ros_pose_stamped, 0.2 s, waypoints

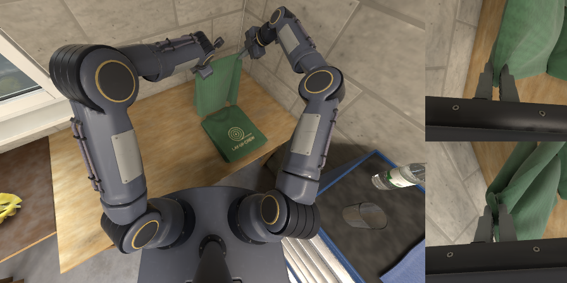R 746 -165 1139, 40 49 -78, -80 -22 -55, 7. L 645 26 1141, 63 6 -78, -64 -53 -56, 8. Base. Head -2 61. Camera 40 -4 1583, 48 -2 -88, -4 -100 0
right_pose: {position: {x: 0.7464, y: -0.1650, z: 1.1393}, orientation: {x: -0.781, y: 0.528, z: -0.033, w: 0.333}}
right_gripper: {position: 0.0066}
left_pose: {position: {x: 0.6451, y: 0.0262, z: 1.1406}, orientation: {x: -0.830, y: 0.446, z: -0.278, w: 0.187}}
left_gripper: {position: 0.0076}
base: {forward: 0.0000, left: 0.0000, turn_left: 0.000}
head: {pan: -0.042, tilt: 1.064}

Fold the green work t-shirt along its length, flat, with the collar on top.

right_pose: {position: {x: 0.7568, y: -0.1598, z: 1.1312}, orientation: {x: -0.781, y: 0.524, z: -0.056, w: 0.337}}
right_gripper: {position: 0.0054}
left_pose: {position: {x: 0.6546, y: 0.0317, z: 1.1326}, orientation: {x: -0.826, y: 0.447, z: -0.271, w: 0.208}}
left_gripper: {position: 0.0058}
base: {forward: 0.0000, left: -0.0001, turn_left: 0.000}
head: {pan: -0.044, tilt: 1.063}
